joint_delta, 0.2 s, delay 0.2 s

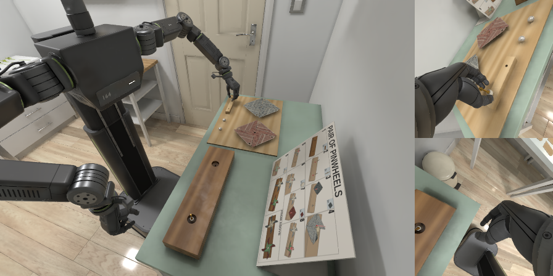R joints 104 67 -127 112 -94 66 -47, 435 -294 905, -1 60 -80, 1 -80 -60, 8, tips 12 25 105, 13 54 105, 5 37 62, -8 34 56, -18 33 50. L joints 81 101 -126 88 151 -22 -81, 317 558 819, 0 0 -100, -96 29 0, 22, tips 13 -22 104, 20 -57 105, 6 -56 105, -8 -34 56, -18 -33 50. Torso joints 751. Base. Camera 782 -376 1438, -43 60 -67, 84 54 -6

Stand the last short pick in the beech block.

Rt500500500i499500500m500500500r500500500l500500500 L523489463488536507465501t499500500i500501500m500500500r500500499l500500500 B500500500
